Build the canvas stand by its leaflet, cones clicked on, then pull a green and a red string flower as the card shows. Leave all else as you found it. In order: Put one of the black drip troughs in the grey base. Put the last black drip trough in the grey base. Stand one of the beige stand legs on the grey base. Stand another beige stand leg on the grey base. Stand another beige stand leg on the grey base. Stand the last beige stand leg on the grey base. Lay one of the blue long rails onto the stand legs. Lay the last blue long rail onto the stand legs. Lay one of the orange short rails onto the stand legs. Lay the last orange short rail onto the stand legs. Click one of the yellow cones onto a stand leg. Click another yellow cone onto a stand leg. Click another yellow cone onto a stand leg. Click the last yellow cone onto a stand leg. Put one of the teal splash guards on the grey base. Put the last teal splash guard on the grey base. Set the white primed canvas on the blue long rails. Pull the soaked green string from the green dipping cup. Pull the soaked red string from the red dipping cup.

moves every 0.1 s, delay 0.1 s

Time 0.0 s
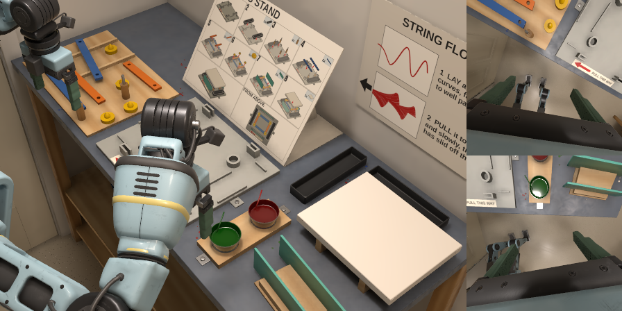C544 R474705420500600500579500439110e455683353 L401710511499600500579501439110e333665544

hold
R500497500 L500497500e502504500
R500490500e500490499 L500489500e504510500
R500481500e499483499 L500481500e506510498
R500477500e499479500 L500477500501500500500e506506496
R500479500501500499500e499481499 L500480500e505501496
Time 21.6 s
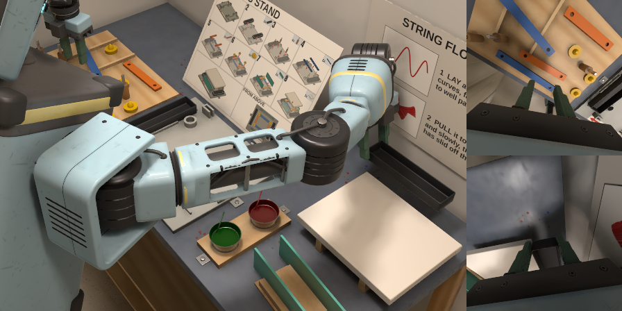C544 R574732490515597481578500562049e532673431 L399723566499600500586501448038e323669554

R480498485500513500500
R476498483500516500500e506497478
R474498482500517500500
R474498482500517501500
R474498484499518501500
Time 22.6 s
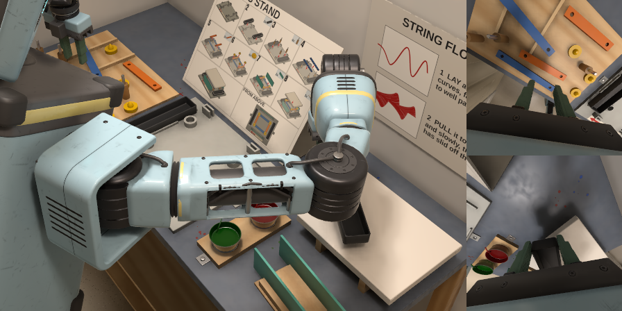C544 R548730474501597476600500504049e536673411 L399723566499600500586501448038e323669554

R475498497500518500500e500499493
R474498499500518500500e500499495
R473499503500517501500e500500501
R473499507499517501500e500501505
R474498512499517500500e500499509
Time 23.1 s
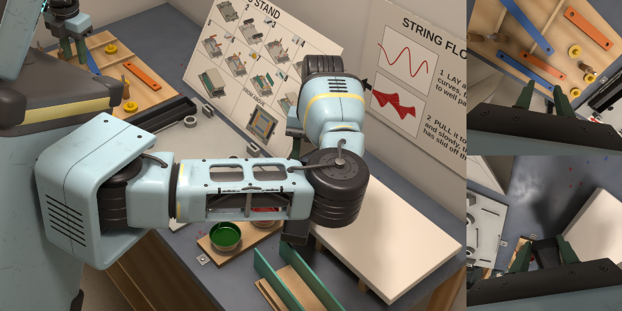C544 R535729473493597476597500474049e536673409 L399723566499600500586501448038e323669554

R475498515500517500500e499501511
R476498517500518500500
R477499519500518500500
R477501520500517501500
R478501520500517501500
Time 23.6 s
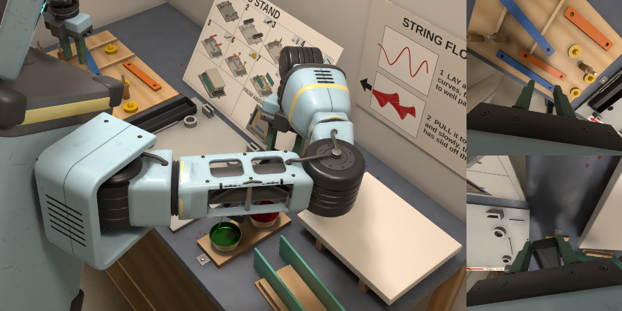C544 R521728482486597479583500444049e536674416 L399723566499600500586501448038e323669554

R482503518500517500500
R485506515500515500500
R489511512500510500500
R492516510500506500500
R496520507e498506506
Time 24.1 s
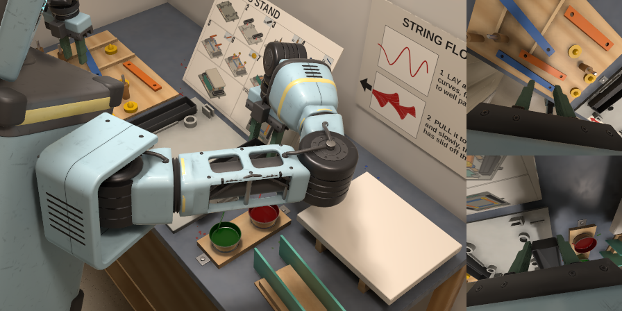C544 R512731491481597484564500423049e534677423 L399723566499600500586501448038e323669554

R499523505e498506505
R501521503
R501518501
R501510501
hold
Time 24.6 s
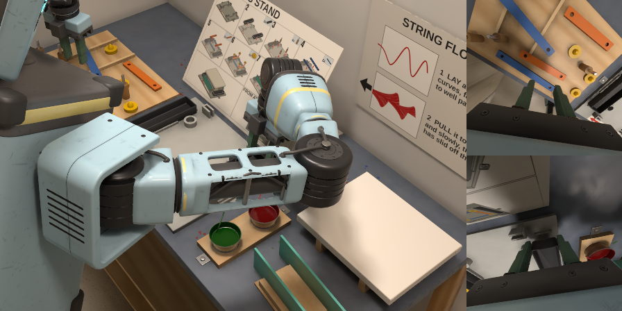C544 R511742493480597485562500421049e533681426 L399723566499600500586501448038e323669554

hold
hold
R500501499
R499503499500500501500
R499504499
R500503500
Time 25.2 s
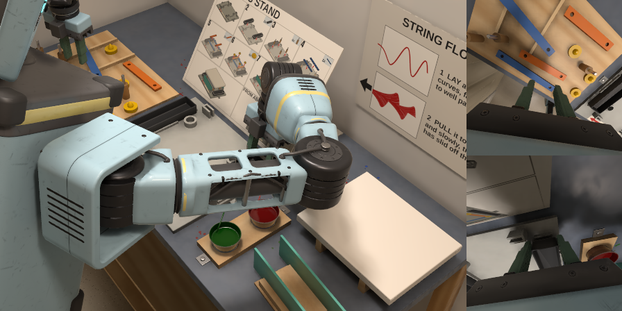C544 R511744493480597485562501421049e533682425 L399723566499600500586501448038e323669554

R500503500
R500504500
R500505500
R500505500
hold
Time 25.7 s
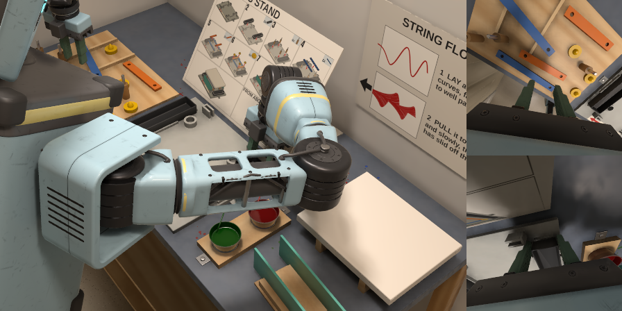C544 R511746493480597485562501421049e533683425 L399723566499600500586501448038e323669554

R500501500
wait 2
R500501499500500500513
hold
R500501500
hold
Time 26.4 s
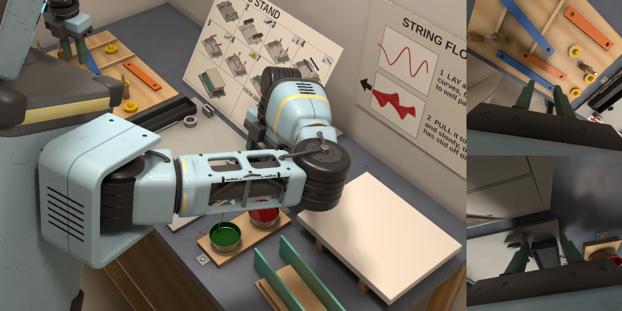C544 R511747493480597485562500421062e533683425 L399723566499600500586501448038e323669554

R500494500
R500484500
R500472496501500499500
R499463489502500498500
R500462480503500496500e507481477
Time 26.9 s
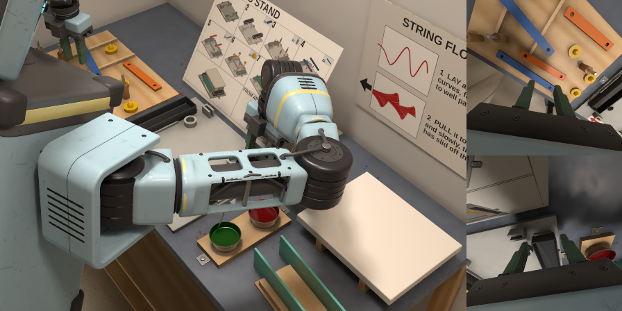C544 R511738492481597486562500421062e534679422 L399723566499600499586501448038e323669554

R500467471504500494500e507481467
R500470466505500493500
R500472464505500493500
R500474465505500493500
R500476467505500493500
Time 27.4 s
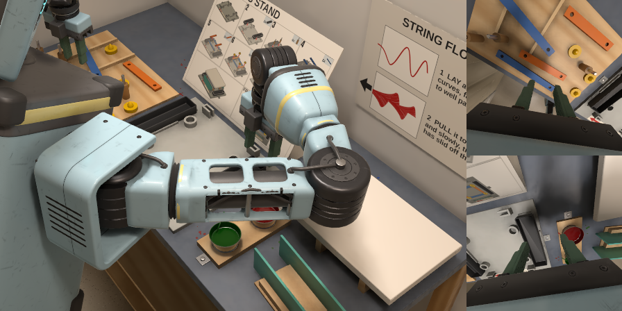C544 R511721475493600495562500421062e536670401 L399723566499600499586501448038e323669554

R500486474504501495500
R500500485502500497500
R500508493
hold
hold
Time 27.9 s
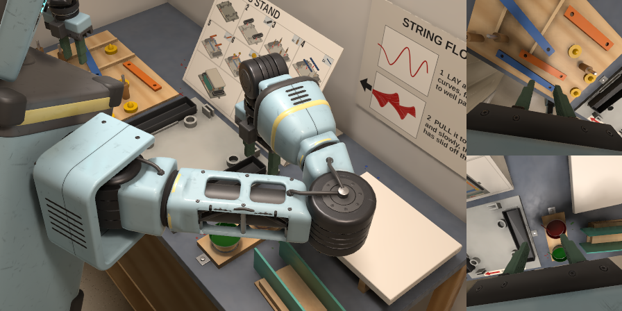C544 R511717465500600500562500421062e535669392 L399723566499600500586501448038e323669554

hold
B500500499
B499500489
B499500472
B499501455
B499501447
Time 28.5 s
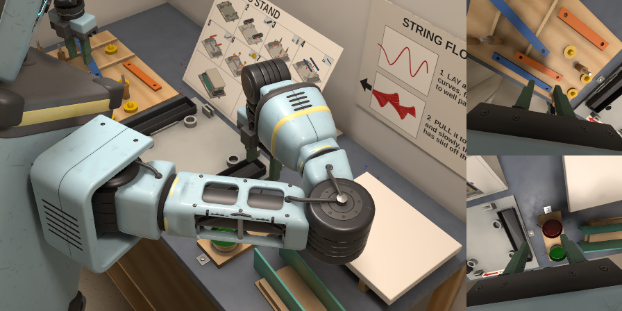C544 R512717460500600500559500419062e534669386 L404723565499600500584501445038e328669557

B499500446
B499500455
B500500471
hold
hold
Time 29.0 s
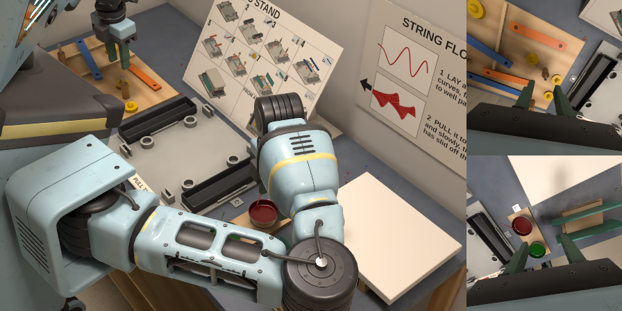C544 R516717438500600500544500410062e524669362 L428723560499600500573501431038e351669565

hold
hold
hold
hold
hold
L500510500
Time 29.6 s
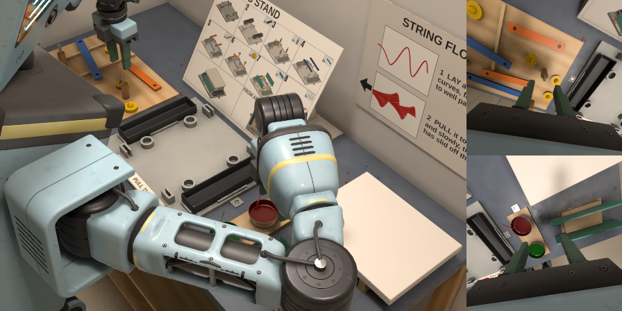C544 R516717439500600500544500410062e524669362 L428723560499600500573501431038e351669565

L500521500
L500527500
L500528501
L500528501
L500527500
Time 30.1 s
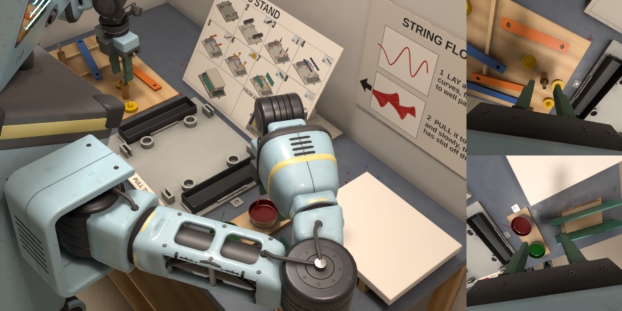C544 R516717439500600500544500410062e524669362 L428733561499600500573501431038e352673565

L500524500
L500520500
L500511500
hold
hold
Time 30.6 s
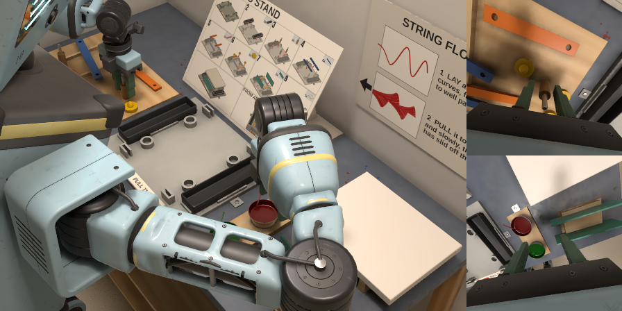C544 R516717439500600500544500410062e524669362 L428745561499600500573501431038e352678565

L500500500500500500472
hold
hold
hold
L500497499
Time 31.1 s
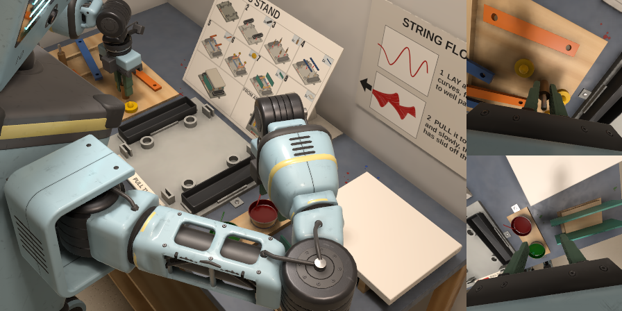C544 R516717439500600500544500410062e524669362 L428745561499600500573501431019e352678565

L501487498e500491501
L504475496500499500500
L513471489500495500500
L522473481500491500500
L530483473500487500500
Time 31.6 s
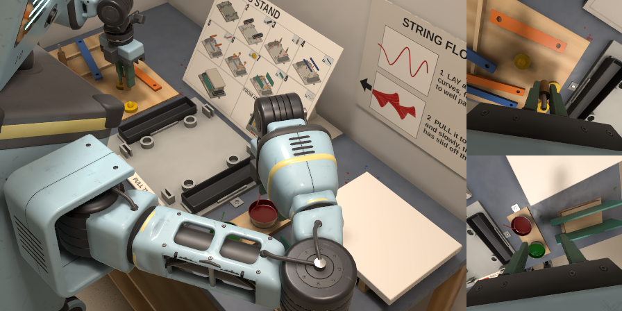C544 R516717439500600500544500410062e524669362 L433733556499600500578501437019e357674565

L535493468500484500500e540498498
L538498466500483500500e543499496
L539499465500483500500e544501493
L539500464500483500500e546504489
L539499465500483499500e543502487
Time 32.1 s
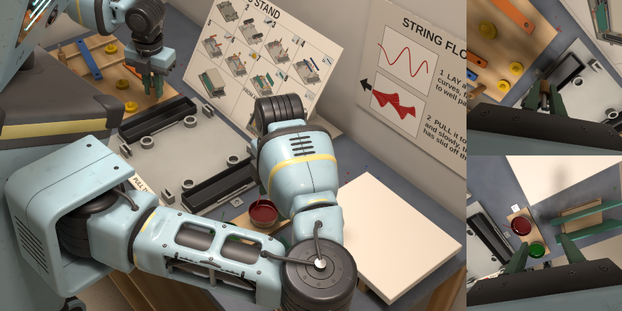C544 R516717439500600500544500410062e524670362 L452731539498600500592501461019e376674563

L538499465500483499500e543501484
L538499465500483500500e545501480
L539499465500483500500e543501477
L539499465500483499500e542501474
L538499466500483499500e539501472
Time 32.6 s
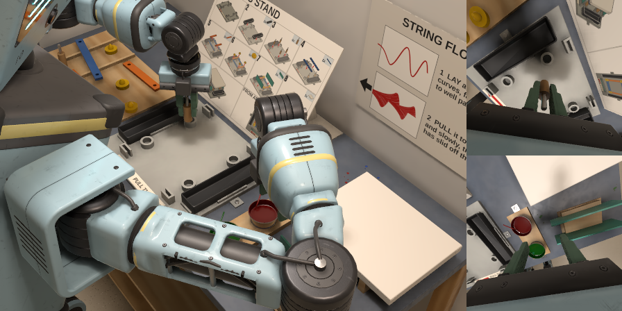C544 R516717439500600500544500410062e524669362 L473731519498600500600502493019e401674553

L538500466500484499500e538501469
L538500466500484499500e537500466
L535502468500484500500
L527507475500488500500
L518513484500492499500
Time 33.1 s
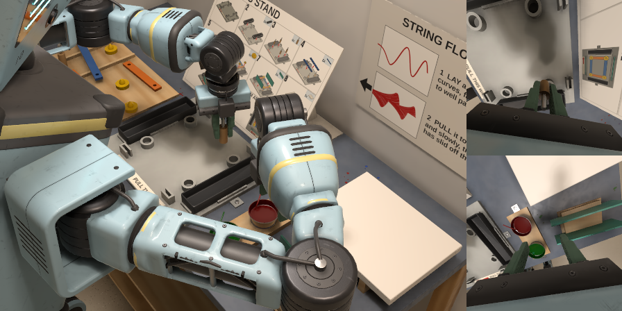C544 R516717439500600500544500410062e524669362 L493731501498600500597502524019e422675535

L509517492500496499500
L504517497
L501511499
hold
hold
